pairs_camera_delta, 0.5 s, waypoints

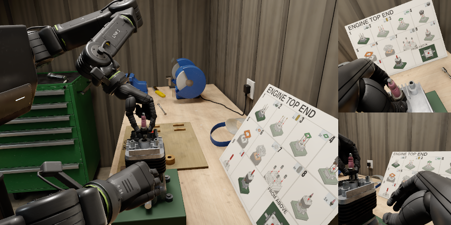R -63 130 476, -2 31 95, 85 -49 18, 11, tips 13 27 105, 18 51 105, 3 51 105, -10 52 102, -23 53 92. L -62 39 596, 13 99 -1, -97 12 -23, 8, tips 13 -26 104, 13 -54 105, 6 -38 53, -9 -36 47, -18 -35 43. Base. Camera 462, -4 -94 -35

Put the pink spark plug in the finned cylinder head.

R: position x=+0 y=+0 z=+0 index index_x=+0 index_y=+1 index_z=+0 middle middle_x=+0 middle_y=+0 middle_z=+0 ring ring_x=+0 ring_y=+0 ring_z=+0 little little_x=+0 little_y=+0 little_z=+0 | L: position x=-1 y=+13 z=+6 rotation rx=-0.4 ry=+0.2 rz=-0.5 grip=-8 thumb thumb_x=+1 thumb_y=-8 thumb_z=-2 index index_x=+1 index_y=+7 index_z=-2 middle middle_x=+0 middle_y=+0 middle_z=+0 ring ring_x=+0 ring_y=+0 ring_z=+0 little little_x=+0 little_y=+0 little_z=+0 | base forward=+0 left=+0 turn_left=+0.0
